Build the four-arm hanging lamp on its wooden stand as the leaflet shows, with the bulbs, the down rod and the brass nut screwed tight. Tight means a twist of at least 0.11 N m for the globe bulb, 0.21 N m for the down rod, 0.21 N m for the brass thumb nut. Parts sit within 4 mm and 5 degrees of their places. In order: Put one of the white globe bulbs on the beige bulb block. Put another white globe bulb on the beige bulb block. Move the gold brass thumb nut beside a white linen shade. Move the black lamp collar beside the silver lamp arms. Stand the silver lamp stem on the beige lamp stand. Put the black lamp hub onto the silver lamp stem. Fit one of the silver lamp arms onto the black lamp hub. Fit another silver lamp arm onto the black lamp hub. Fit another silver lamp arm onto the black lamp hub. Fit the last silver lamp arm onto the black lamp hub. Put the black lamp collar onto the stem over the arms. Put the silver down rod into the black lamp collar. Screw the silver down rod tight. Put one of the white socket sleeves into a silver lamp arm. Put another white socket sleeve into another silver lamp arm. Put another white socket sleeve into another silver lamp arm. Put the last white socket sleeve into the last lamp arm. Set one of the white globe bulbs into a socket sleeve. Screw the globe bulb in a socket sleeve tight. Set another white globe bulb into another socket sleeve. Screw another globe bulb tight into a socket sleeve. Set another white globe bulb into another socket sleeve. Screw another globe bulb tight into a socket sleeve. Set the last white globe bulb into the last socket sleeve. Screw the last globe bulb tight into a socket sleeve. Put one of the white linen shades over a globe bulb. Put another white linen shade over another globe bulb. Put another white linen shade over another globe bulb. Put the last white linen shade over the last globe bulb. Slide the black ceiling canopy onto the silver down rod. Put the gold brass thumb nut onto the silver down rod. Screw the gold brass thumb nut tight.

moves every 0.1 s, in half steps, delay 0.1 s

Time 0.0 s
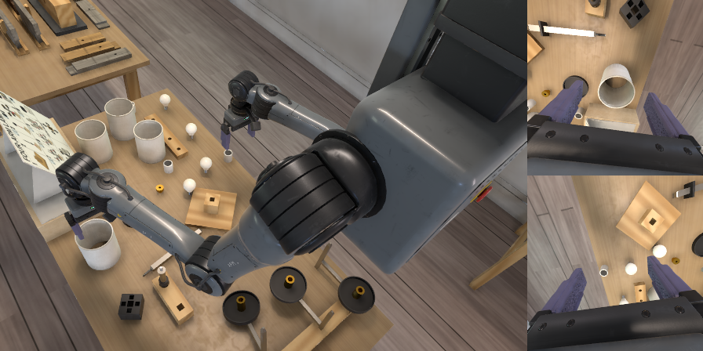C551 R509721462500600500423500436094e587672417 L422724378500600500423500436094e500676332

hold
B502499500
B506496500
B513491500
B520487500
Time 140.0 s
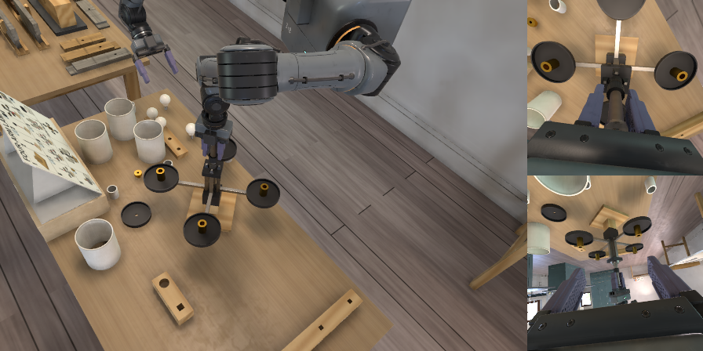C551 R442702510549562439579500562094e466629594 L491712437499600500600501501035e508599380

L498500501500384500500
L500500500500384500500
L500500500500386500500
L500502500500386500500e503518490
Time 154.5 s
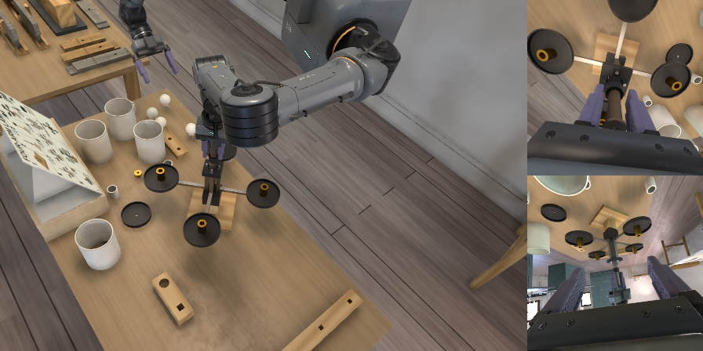C551 R442702510549562439579500562094e466628593 L491713437500600499402499482035e511615374

L500500500501384502500e498482504
L497498500501384502500
L500500500500382500500
L500504500500390500465
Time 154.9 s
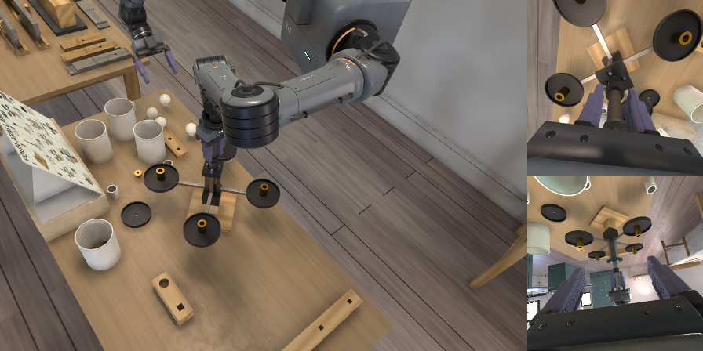C551 R442702510549562439579500562094e466628594 L491713437499600500452499412035e511616374

L500502500500432500500e500510497
hold
hold
L500500500500500500500
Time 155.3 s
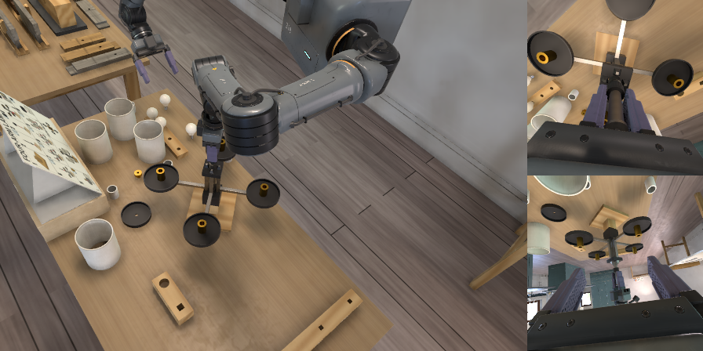C551 R442702510549562439579500562094e466628594 L491713437500600499491499400027e511617373

hold
L500500500500508500500
L500500500500550500500
L500500500500594500500e496482505
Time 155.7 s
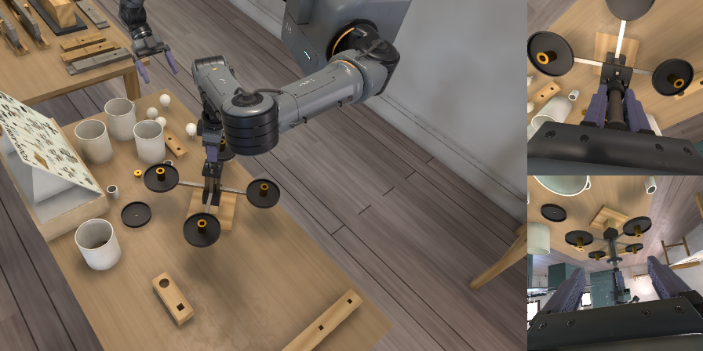C551 R442702510549562439579500562094e466628594 L491713437500600499484499401027e511616373

L500500500500614500500
L500500500500618500500
L500500500500618500500e496480508
L500500500499618498500
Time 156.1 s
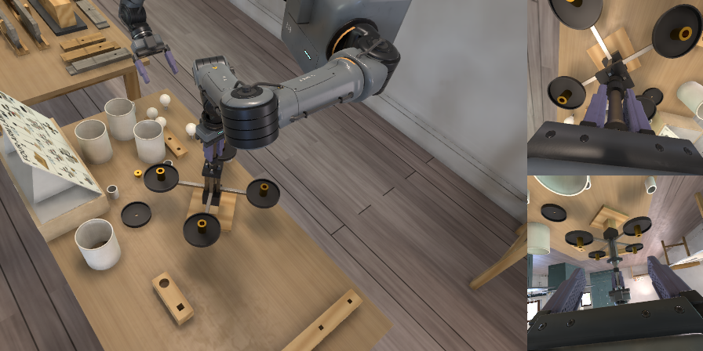C551 R442702510549562439579500562094e466628594 L491713437500600500415500447027e510612375

L500500500499618498500
L499500498500618500500e495476511
L499500498500616500500
L500500500500616500500
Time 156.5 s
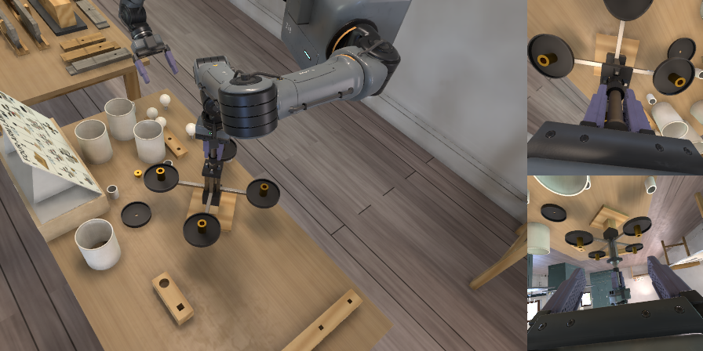C551 R442702510549562439579500562094e466628594 L491713437500600499406500534027e509607377

L500500500500618500500e495478511
L499500498500618500500
L498500501500618500500
L500502500500618500500e494476516
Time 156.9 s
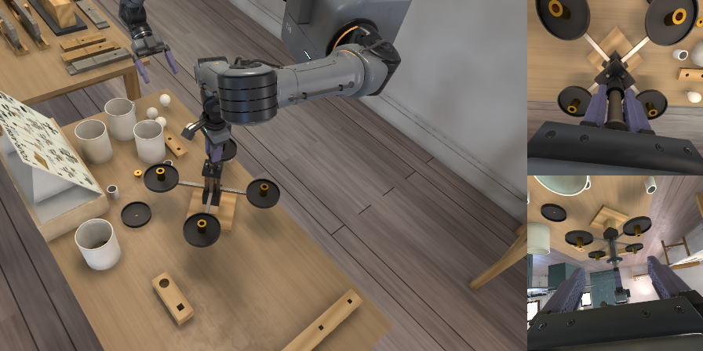C551 R442702510549562439579500562094e466628594 L491713437500600500467500594027e508603379

L500502500500618500500
L500502500500618500500
L500502500498618501500
L500502500498618501500e497494507
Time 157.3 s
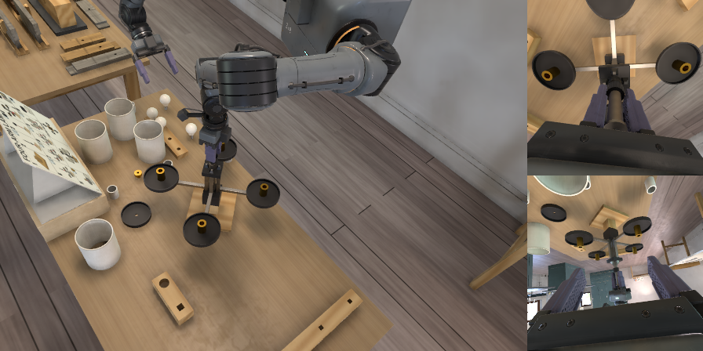C551 R442702510549562439579500562094e466628594 L491713437500600500554500584027e507598382

L498502501500616500500
L498502501499616498500e496498505
L500500500499618498500e499506498
L500500500500618500500
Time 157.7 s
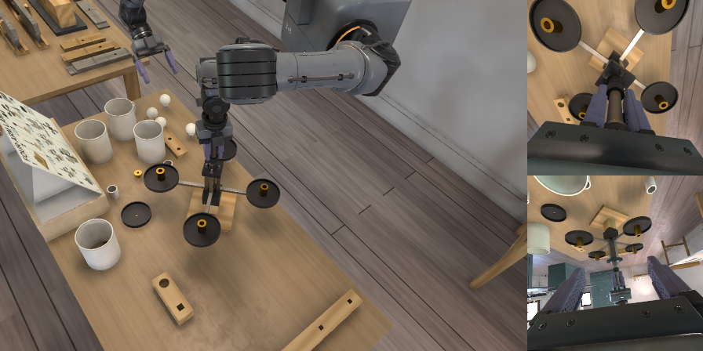C551 R442702510549562439579500562094e466628594 L491714437500600499599500511027e507598382

L500500500500618500500e500498503
L500500500499618498500e498504501
L500500500499618498500
L500500500499610498510
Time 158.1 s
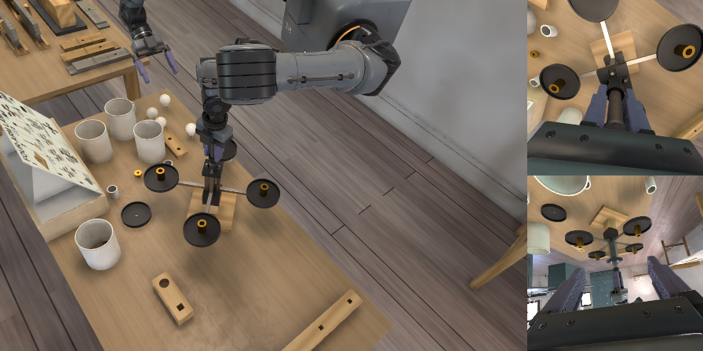C551 R442702510549562439579500562094e466628594 L491714437499600499571500429027e507597382

L500500500499568498508
hold
hold
L500500500500500500500
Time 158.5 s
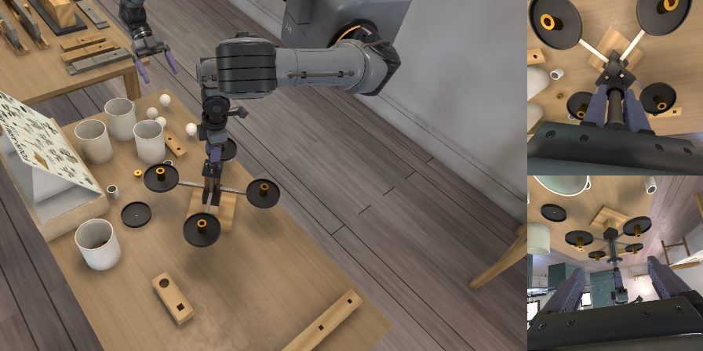C551 R442702510549562439579500562094e466628594 L491714437500600500536500407035e507596384

hold
hold
hold
L500498500500454500500
L500498500500408500500
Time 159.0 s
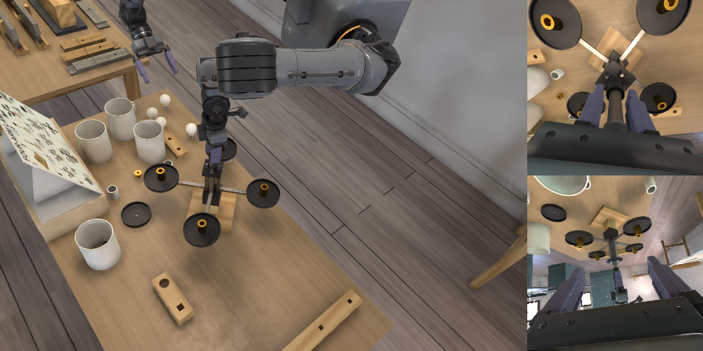C551 R442702510549562439579500562094e466628594 L491714437499600500540500408035e507596383

L500498500500392500500
L500500500500392500500e503518488
L500500500500390500500
L500500500501390502500
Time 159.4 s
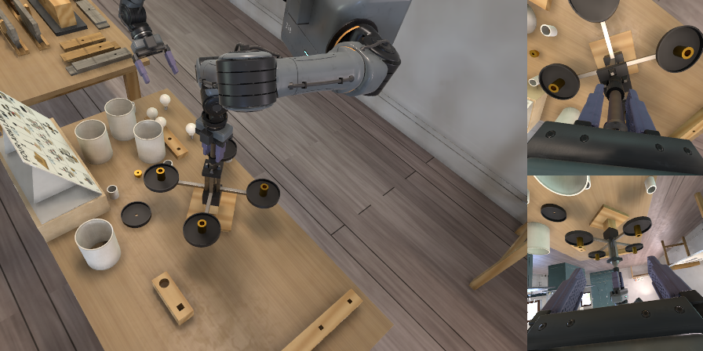C551 R442702510549562439579500562094e466628594 L491713437500600499594500467035e508601380

L499500498500392500500
L500500500500392500500e503516490
L500500500500390500500
L500500500498390501500
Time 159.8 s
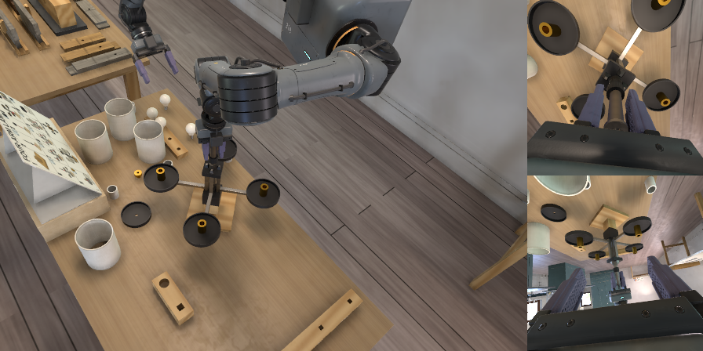C551 R442702510549562439579500562094e466628594 L491713437500600500588500547035e509605377

L500502500498390501500
L500500500501392502500e504516495
L500500500501392502500
L500500500500392500500
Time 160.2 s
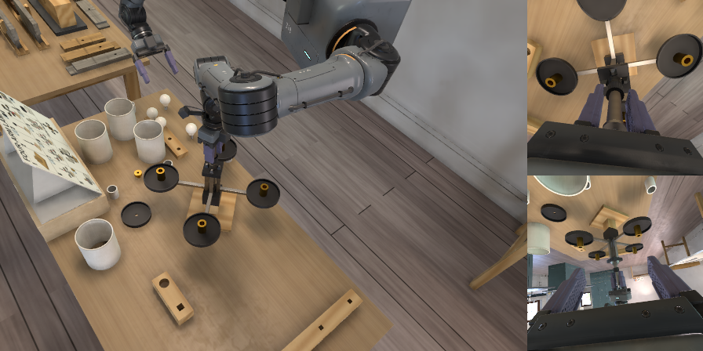C551 R442702510549562439579500562094e466628594 L491713437499600500525500597035e510610375

L500500500500390500500
L500500500500390500500e504516492
L500502500500392500500
L500504500500400500465
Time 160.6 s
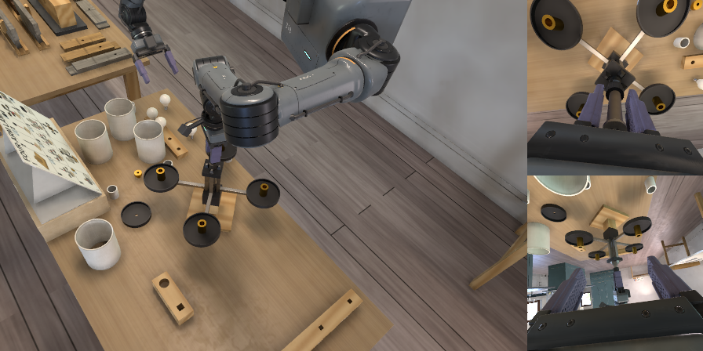C551 R442702510549562439579500562094e466628594 L491713437500600500445500583035e510614374

L501502502500438500500
L500500500498478501500
hold
hold
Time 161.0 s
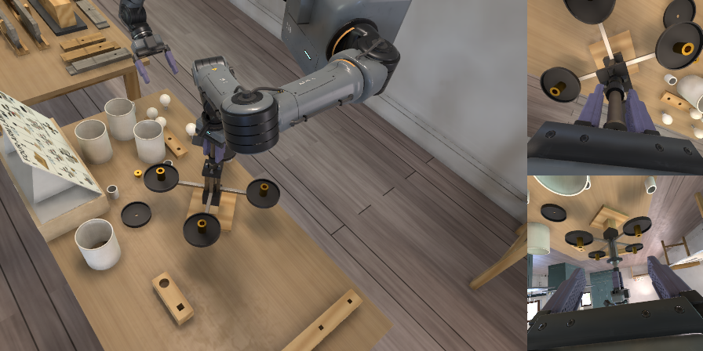C551 R442702510549562439579500562094e466628594 L491714437500600499417500556035e511616374

hold
L500500500500508500500
L500500500500546500500e498486501
L500500500500586500500
